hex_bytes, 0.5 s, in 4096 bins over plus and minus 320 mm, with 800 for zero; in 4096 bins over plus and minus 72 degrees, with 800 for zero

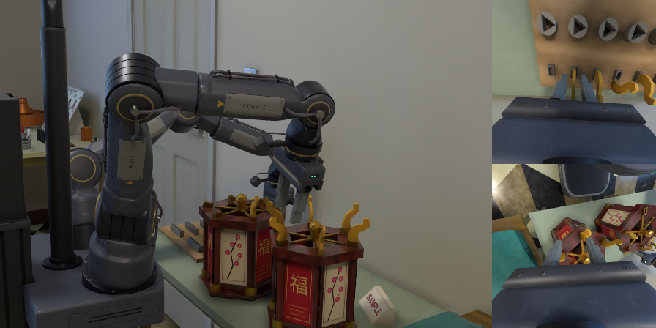R 91 349 1157, -14 96 26, -45 -29 84, 48. L 110 593 1804, -1 100 0, -46 0 89, 25. Base. Camera 642, 1 22 98, 100 -2 0

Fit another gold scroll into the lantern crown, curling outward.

800800800800800800906800800800800800800FEE800800800
